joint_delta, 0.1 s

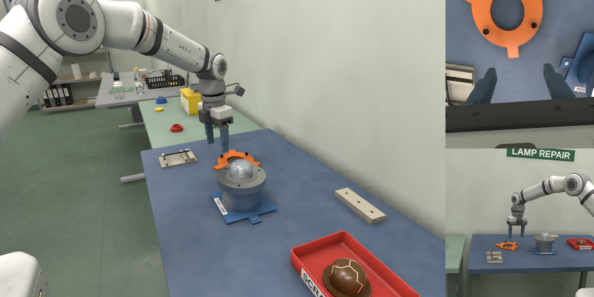R joints -34 46 68 -1 65 -160, 622 374 96, 3 0 -100, 24 -97 1, 66. Torso joints 434. Camera 385 -311 419, 31 85 -42, 93 -36 -4

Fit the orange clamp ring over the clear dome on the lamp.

R496535454512531479500
